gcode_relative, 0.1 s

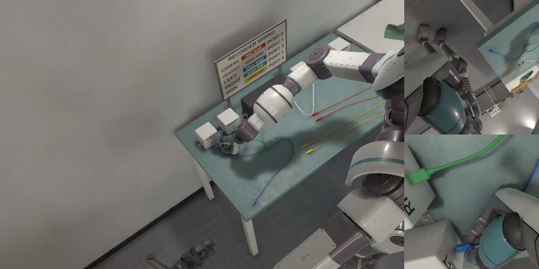R 787 -92 39, 95 14 -27, -28 6 -96, 0, tips 17 45 152, 24 73 156, 9 56 79. L 538 425 215, -49 -77 41, 18 37 91, 11, tips 21 -36 153, 23 -80 155, 9 -54 93. Base. Camera 108 778 1560, 40 -47 -79, -88 -44 -19

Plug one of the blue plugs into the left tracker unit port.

T1 G91 G1 X-1.4 Y0.3 Z-0.2 A0.0 B0.0 C0.0 S9.2
T1 M100 (thumb) 1.2 -2.3 0.5
T1 M100 (index) -0.5 1.2 -0.5
T1 M100 (middle) 0.0 -0.5 2.0
T2 G91 G1 X0.0 Y0.0 Z0.0 A0.0 B0.0 C0.0 S10.8
